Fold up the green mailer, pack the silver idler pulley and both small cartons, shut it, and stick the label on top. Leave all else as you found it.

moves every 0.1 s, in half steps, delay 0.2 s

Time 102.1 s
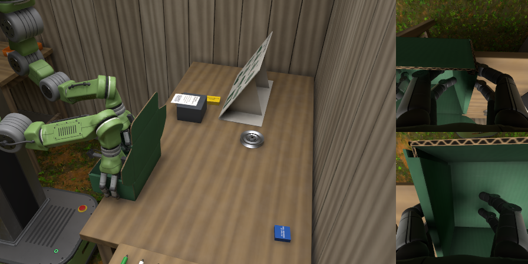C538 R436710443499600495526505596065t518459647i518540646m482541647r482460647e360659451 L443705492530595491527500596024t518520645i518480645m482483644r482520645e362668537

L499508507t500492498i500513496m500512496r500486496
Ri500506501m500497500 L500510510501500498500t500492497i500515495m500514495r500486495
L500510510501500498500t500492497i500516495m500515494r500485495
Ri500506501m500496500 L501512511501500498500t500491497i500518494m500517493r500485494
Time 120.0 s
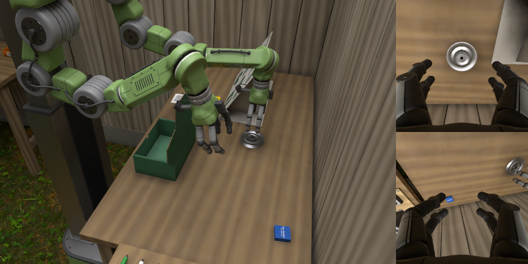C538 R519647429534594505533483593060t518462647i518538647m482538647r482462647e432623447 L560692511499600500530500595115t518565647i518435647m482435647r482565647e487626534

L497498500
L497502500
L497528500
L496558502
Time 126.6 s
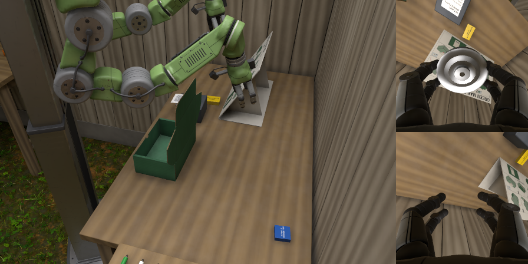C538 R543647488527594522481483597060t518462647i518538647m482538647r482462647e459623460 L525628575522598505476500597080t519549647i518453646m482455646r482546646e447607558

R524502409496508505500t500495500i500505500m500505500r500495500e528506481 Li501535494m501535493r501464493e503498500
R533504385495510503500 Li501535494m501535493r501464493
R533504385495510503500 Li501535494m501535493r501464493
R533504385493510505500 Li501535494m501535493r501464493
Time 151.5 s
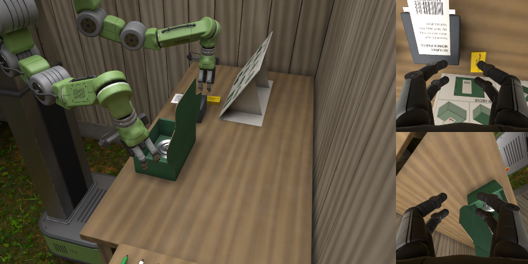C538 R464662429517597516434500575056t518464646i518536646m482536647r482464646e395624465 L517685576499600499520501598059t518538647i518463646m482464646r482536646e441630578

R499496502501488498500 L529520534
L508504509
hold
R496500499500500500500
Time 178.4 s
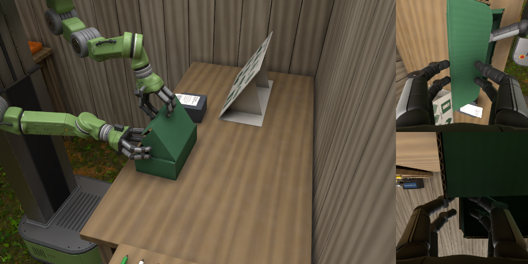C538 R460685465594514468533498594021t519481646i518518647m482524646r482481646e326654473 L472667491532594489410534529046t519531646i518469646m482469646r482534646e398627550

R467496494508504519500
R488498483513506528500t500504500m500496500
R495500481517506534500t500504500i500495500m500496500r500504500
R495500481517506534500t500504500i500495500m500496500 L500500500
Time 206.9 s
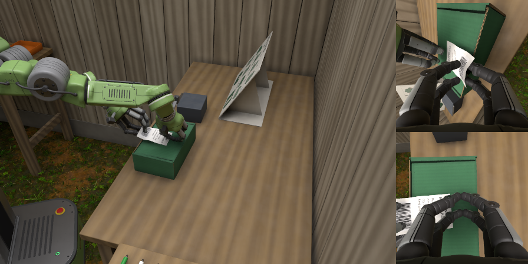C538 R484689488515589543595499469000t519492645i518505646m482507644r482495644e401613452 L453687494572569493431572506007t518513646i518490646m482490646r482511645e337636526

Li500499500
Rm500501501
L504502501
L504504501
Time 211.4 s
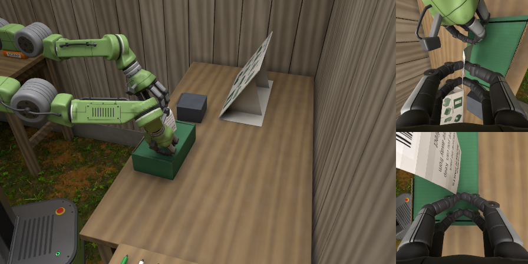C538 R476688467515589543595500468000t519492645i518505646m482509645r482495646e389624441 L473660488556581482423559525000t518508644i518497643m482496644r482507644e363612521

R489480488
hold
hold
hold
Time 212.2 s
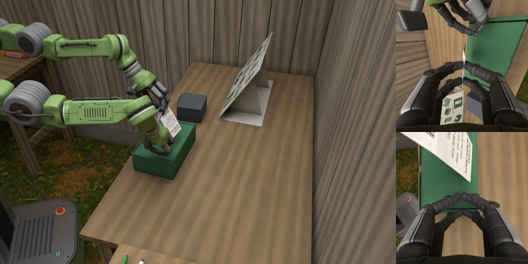C538 R474684463515589543594500467000t519492645i518505646m482509645r482495646e387624440 L473660488556581482423559524000t518508644i518497643m482496644r482507645e363612521

R496494505 L481560505496506492500
Rr500504499 L479550507497502490500
R498494503 L477544507497500490500
L477542507496500489500
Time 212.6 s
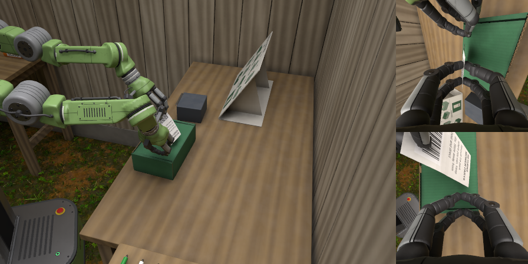C538 R473683463515589543594500467000t519492645i518505646m482508646r482495646e386624440 L471669488559578479426562526000t518508644i518497643m482496644r482507645e358620523

R496494502 L475544508496500489500i500515492r500482491
R496494505 L475542508496500489500
L475542508496500489500
R496496505 L477542510497500490500t501489494
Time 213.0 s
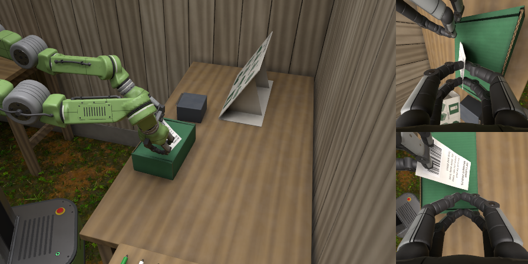C538 R473683463515589543594500467000t519492645i518505646m482509646r482496646e386623440 L466678489564573478431568524000t518509645i518497643m482496644r482507645e351628525

R496494502 L477542510497500490500
R498494503 L477538510497500490500
Ri500497499 L482528506497500495500
Rr500503498
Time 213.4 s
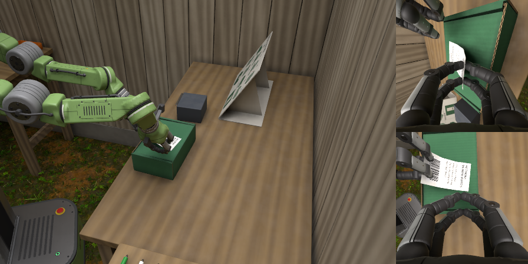C538 R473682464515589543594500467000t519492645i518505646m482509646r482496646e386623441 L462687491569568476435573523000t518508644i518497643m482496644r482507645e344634527

L497498500498500499500
L497498500
hold
R498498503
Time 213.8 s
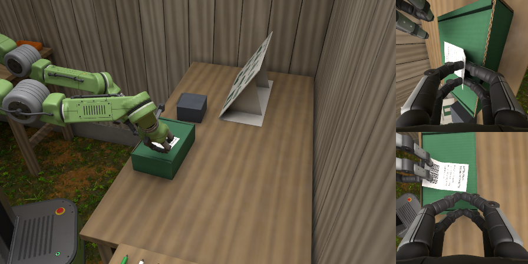C538 R473682464515589543594500467000t519492645i518505646m482508646r482495646e386623441 L461689491570567475437574522000t519509644i518497643m482496644r482507645e343635528

R507500523 L498498499500496500500
R519502546 L501496496500490500500
R527506562 L503496493500486500500
R527506562 L506496492500484500500
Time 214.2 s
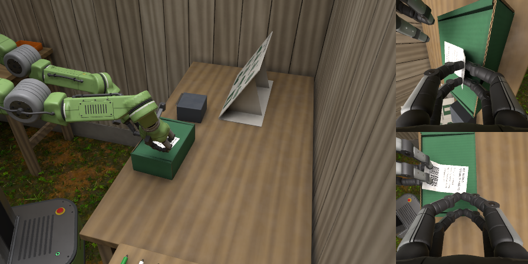C538 R475682468515589543594500467000t519492645i518505646m482508646r482495646e389622443 L461689491571567478436574520000t519509644i518498643m482496644r482507645e343635527

R518502542
Li500513493r500482490
hold
hold
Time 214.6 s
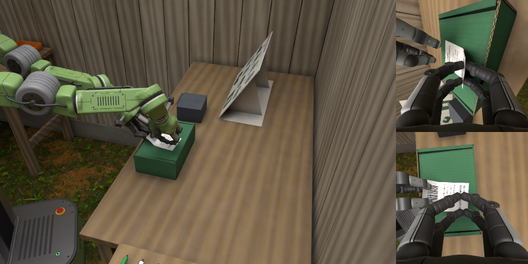C538 R480683477515589543594500467000t519492645i518505646m482508646r482495646e393620446 L462689490572567482435574516000t519509644i518498643m482496644r482507645e344634525

L497498500
L497500500500498500500
R501504508500498500500
R507510523500494500500
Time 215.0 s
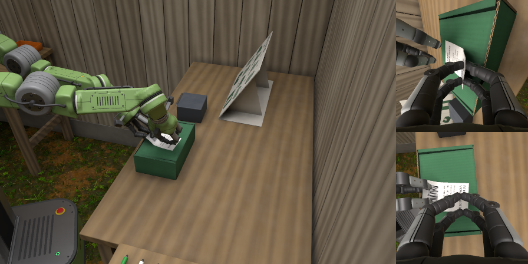C538 R479683477515589543594500467000t519492645i518505646m482508646r482495646e393620446 L462689490572567483435574515000t519509644i518498643m482496644r482507645e344634525

R511516534498490499500
R513518538498490499500
R509522533500492500500
R504524521i500496499
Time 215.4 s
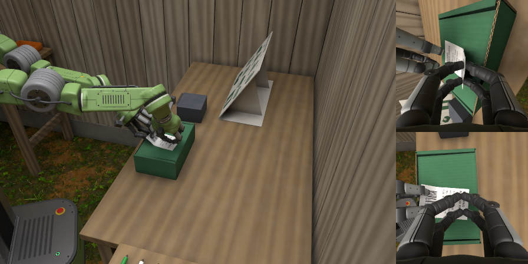C538 R482687483512589543596500472000t519492645i518505646m482508646r482495646e398618449 L462689490572567483435574515000t519509644i518498643m482496644r482507645e344634525

R502522517
R506516531t500503499i500496498
R502514542m500498500
R484514539m500499500
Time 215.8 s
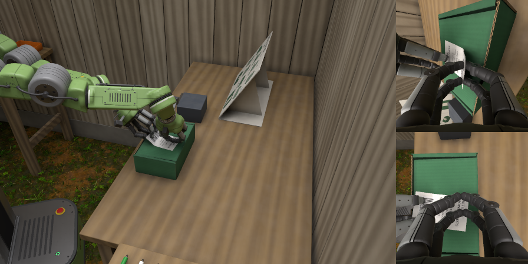C538 R484689487512589544597500474000t519492646i518505646m482507645r482495645e402615451 L462689490572567483435574515000t519509644i518498643m482496644r482507645e345634525

R467514512
R462514480r500502500
R465514454
R468514441 Lt499489495i500512494
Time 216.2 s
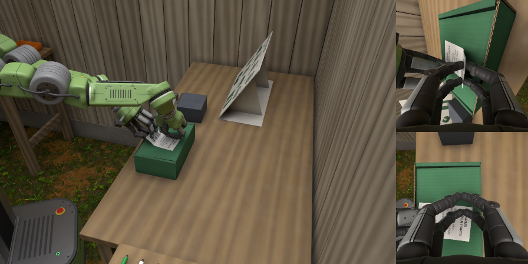C538 R481689490513589544597499474000t519492646i518505646m482509645r482496645e398618452 L462689490572567483435574515000t519509644i518498643m482496644r482507645e345634525

R478514447
R500514462
R516516490
R520520526
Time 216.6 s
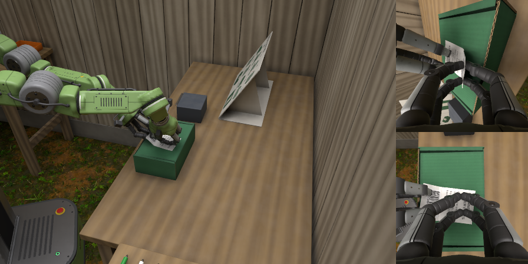C538 R479689481513589544597499474000t519492646i518505646m482508645r482495645e395620448 L462689490572567483435574515000t518509645i518498643m482496644r482507645e345634525

R513522544t500502499 L500496503t500494497i500507497m500511495r500490495
R501522534500498500500m500500501r500502500 L502494501t500499500i500501500m500501500r500499500
R493522515 L504492501t500501500i500499500m500499500r500501500
Rr500501500 Lt500501500i500498500m500499500r500502500
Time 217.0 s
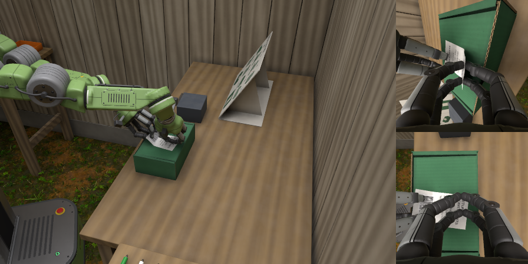C538 R483689485512589543597499474000t519492646i518505646m482507644r482496644e401616451 L462689489572567483435574515000t518510645i518497643m482495645r482507645e345634525

Rm500500501 Lt500502499i500498499m500498499r500502499
Rm500501501 Lt500502500i500497500m500497500r500503500
Rm500501501r500501501 Lt500503500i500497500m500497500r500503500
Rr500500501 Lr500503500
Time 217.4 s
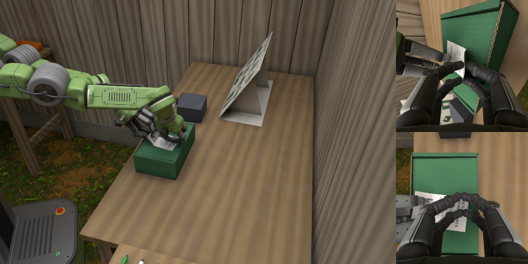C538 R483689486513589543597498475000t519492645i518505646m482507644r482495644e401616451 L463688489572567483435574515001t518512645i518495643m482493644r482510645e345634525

Rm500501501 L498500503499494502500t500502500
Rm500501501 L496500502500484503500
L496500502501474506500t500500499r500500499
L493498502501470506500
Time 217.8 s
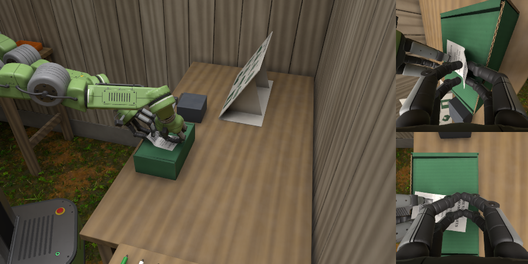C538 R483689486513589543597499475000t519492645i518505646m482508643r482495643e401616451 L463688490572568486434574512006t518515645i518493643m482491645r482513646e345634524

L493496502499468507500r500499498
Ri500497499m500502502 L490496503499468507500t500498499
Rr500499502 L492494504501472506500t500497500r500499500
Lt500497499
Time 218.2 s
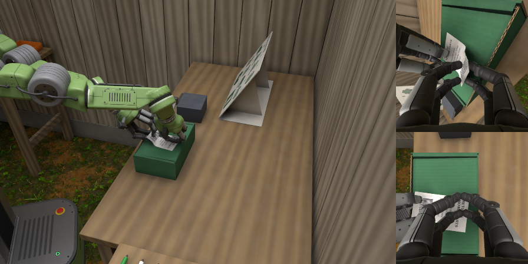C538 R483689486513589543597499475000t519492645i518505646m482508643r482495643e401616451 L462688490571571502429571497007t518516645i518493643m482491645r482512644e348632520

Rr500499501 Lt500497499
Lt499497498
Lt499497499
Rm500503502 L495498503499502504500t499497499
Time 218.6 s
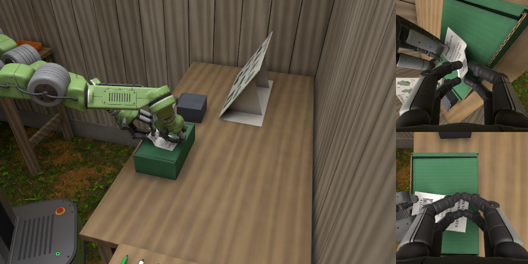C538 R483689486513589543597499475000t519492645i518505646m482508643r482495643e401616451 L461688490569572507429570493006t519515645i518493643m482491645r482512645e348631518

Rr500499502 L488496506498506512500
L480496509499510517500
Rr500499502 L473494512499512517500t500497498
L470490512499514514500
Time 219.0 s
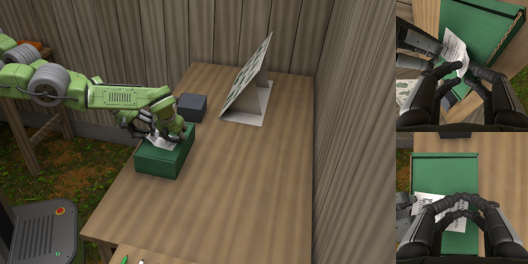C538 R483689486512589543597499475000t519492645i518505646m482507642r482494643e401616451 L460688491565576504424565495005t518514646i518493643m482491645r482512645e349630519

R492520501502500501500m500503502 L468488511500516510500
L471488510499516507500
Lt499498497
Ri500496498r500501501 Lt500501500i500496501m500496500r500502500
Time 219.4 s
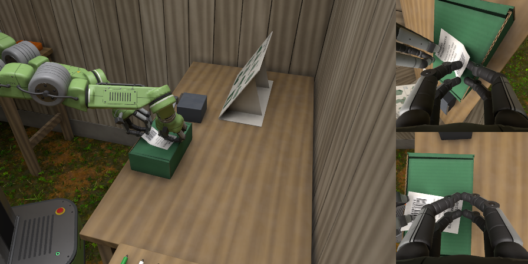C538 R483689487512589543597500474000t519492645i518505646m482507643r482492643e401616451 L455688493560580499420560501004t518513645i518493643m482491645r482512645e347629521

Rm500501501r500501501 Lt500503502i500493502m500494501r500503501
Lt501504503i500492503r500504502
Lm500496501
L500502500i500496501m500497501
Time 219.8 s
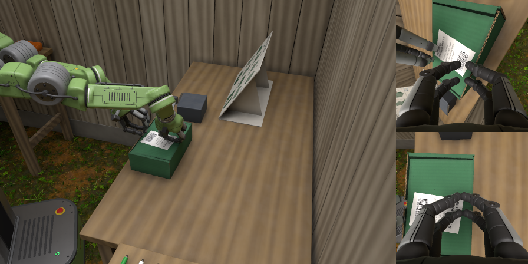C538 R483689487512589543597499474000t519492645i518505646m482508643r482494643e401616451 L453686493559581497419559503009t518514645i518489644m482487645r482514645e345630523

Rm500500501r500502501 L501502498t500501501r500501500
hold
hold
Li500499501
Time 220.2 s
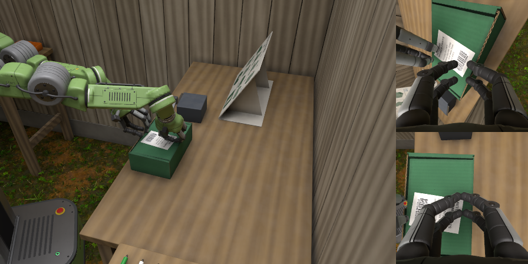C538 R483689487512589543597499474000t519492645i518505646m482508643r482494643e401616451 L453687493559581497419559503016t519516647i518484646m482484646r482516647e345630523

Rm500499501
R490520500r500503501 L501498506t500502500i500498501m500498501r500502500
R472518503500502503500 L498484537500508497500t500508500i500493500m500492501r500508500
R450516508500506503500r500503501 L494466575500518497500t500511500i500489500m500489500r500511500
R432516515500508503500 L491454598499522494500m500490500r500510500
R425514520502506501500r500501501 L491444601499520494500
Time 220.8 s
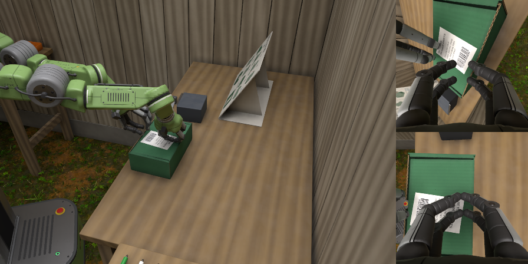C538 R480689487513589543596499473000t519492645i518505646m482510644r482497644e396619451 L453684500559580494420560508029t518523647i518478647m482478647r482522647e342630527

R426514525m500496500 L501440595500512497500
R429514528m500495500 L515436584500506500500
R433516529r500501500 L517456552
R439516528 L508482522
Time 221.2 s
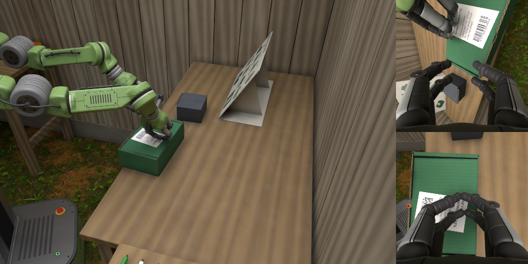C538 R467689491516589543595498470000t519492645i518505646m482512645r482498644e382627452 L454672519560579487423562515040t518528647i518472647m482472647r482528647e339628535

R462516538i500497499
R492516545501500506500m500494500
R526516528
R548516500m500495500r500502500
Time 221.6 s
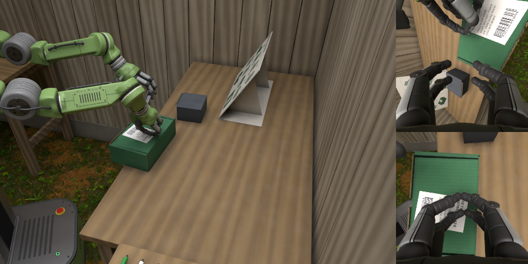C538 R461689498515589543595498470000t519492645i518505646m482510645r482497644e377628454 L455669521560579487423561516040t518528647i518472647m482472647r482528647e340627536

R562514477 L503502502
R565514467r500504500
R564514464
R558514462
